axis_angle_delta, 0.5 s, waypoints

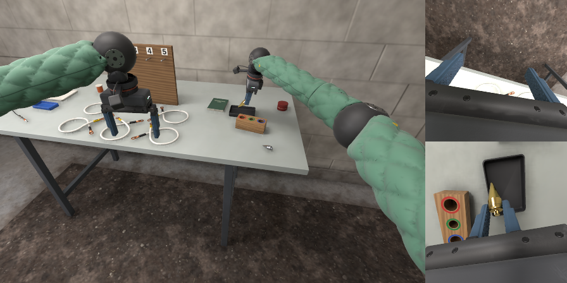R 1105 -80 95, 15 14 -98, 99 -4 15, 23. L 625 263 218, 0 0 -100, 0 100 0, 110. Camera 152 10 555, 80 6 -60, 8 -100 0

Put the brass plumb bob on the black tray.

right position: 2.6 -0.6 -2.7; rotation: 0.87 0.06 -0.50 21.2; gripper: 0.0
left position: 0.0 0.0 0.0; rotation: -0.76 0.28 -0.59 0.1
